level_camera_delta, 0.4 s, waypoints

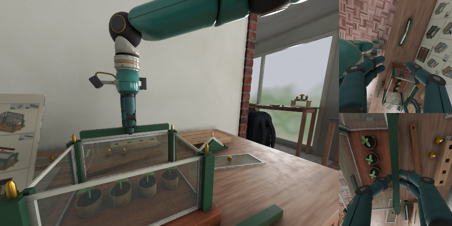R -109 81 302, -2 100 4, -38 -5 92, 8, tips 0 -13 145, 12 13 146, -12 13 146. L -314 -65 4, 0 100 -1, -60 0 80, 45, tips 0 32 146, 12 -31 147, -12 -31 147. Base. Head -22 8. Camera 247, 0 14 99, 100 0 0

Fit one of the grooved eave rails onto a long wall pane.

R500515501500501500492t500529482i500476488m500476488 L500500500500500500501t500500500i500499500m500500500 B500500500
